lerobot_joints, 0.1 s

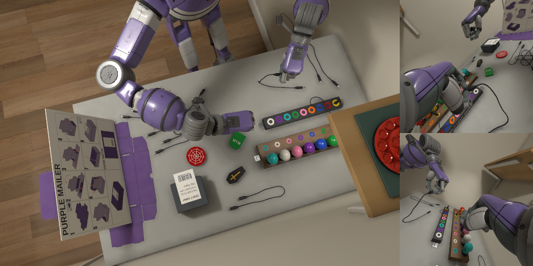R joints 65 66 -43 101 120 -48 -48, 501 -194 240, 14 43 -89, 47 76 45, 0, tips 35 65 102, 20 42 63, 6 40 64, -10 38 59. L joints 57 29 -37 128 45 -85 19, 433 17 207, 5 -13 -99, -72 68 -13, 0, tips 18 -35 107, 19 -56 108, 7 -45 63, -10 -43 56. Torso joints 467. Base. Camera 619 -485 1181, -19 14 -97, 58 81 1
{"right_j1.pos": 65.1, "right_j2.pos": 65.8, "right_j3.pos": -43.2, "right_j4.pos": 100.7, "right_j5.pos": 120.1, "right_j6.pos": -48.4, "right_j7.pos": -47.5, "right_grip.pos": 0, "right_thumb_x.pos": 34.8, "right_thumb_y.pos": 64.8, "right_thumb_z.pos": 101.8, "right_index_x.pos": 20.3, "right_index_y.pos": 42.2, "right_index_z.pos": 63.4, "right_middle_x.pos": 5.6, "right_middle_y.pos": 40.4, "right_middle_z.pos": 63.7, "right_ring_x.pos": -10.5, "right_ring_y.pos": 38.0, "right_ring_z.pos": 58.9, "left_j1.pos": 57.2, "left_j2.pos": 28.6, "left_j3.pos": -36.7, "left_j4.pos": 127.7, "left_j5.pos": 45.4, "left_j6.pos": -85.5, "left_j7.pos": 18.5, "left_grip.pos": 0, "left_thumb_x.pos": 17.9, "left_thumb_y.pos": -35.4, "left_thumb_z.pos": 106.6, "left_index_x.pos": 18.7, "left_index_y.pos": -55.5, "left_index_z.pos": 108.0, "left_middle_x.pos": 6.6, "left_middle_y.pos": -45.1, "left_middle_z.pos": 62.8, "left_ring_x.pos": -10.1, "left_ring_y.pos": -43.4, "left_ring_z.pos": 55.6, "t1.pos": 467.4, "forward.pos": 0.0, "left.pos": 0.0, "turn_left.pos": 0.0}

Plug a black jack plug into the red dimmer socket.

{"right_j1.pos": 63.9, "right_j2.pos": 65.9, "right_j3.pos": -41.9, "right_j4.pos": 96.5, "right_j5.pos": 123.2, "right_j6.pos": -52.5, "right_j7.pos": -51.3, "right_grip.pos": 0, "right_thumb_x.pos": 34.6, "right_thumb_y.pos": 65.3, "right_thumb_z.pos": 101.9, "right_index_x.pos": 20.8, "right_index_y.pos": 42.6, "right_index_z.pos": 63.7, "right_middle_x.pos": 5.7, "right_middle_y.pos": 40.4, "right_middle_z.pos": 63.6, "right_ring_x.pos": -10.5, "right_ring_y.pos": 38.0, "right_ring_z.pos": 58.8, "left_j1.pos": 55.1, "left_j2.pos": 24.9, "left_j3.pos": -42.3, "left_j4.pos": 126.3, "left_j5.pos": 39.3, "left_j6.pos": -84.5, "left_j7.pos": 19.6, "left_grip.pos": 0, "left_thumb_x.pos": 18.0, "left_thumb_y.pos": -44.5, "left_thumb_z.pos": 102.3, "left_index_x.pos": 20.6, "left_index_y.pos": -45.7, "left_index_z.pos": 101.9, "left_middle_x.pos": 6.6, "left_middle_y.pos": -45.1, "left_middle_z.pos": 62.7, "left_ring_x.pos": -10.0, "left_ring_y.pos": -43.4, "left_ring_z.pos": 55.5, "t1.pos": 467.4, "forward.pos": 0.3, "left.pos": 0.1, "turn_left.pos": 0.0}
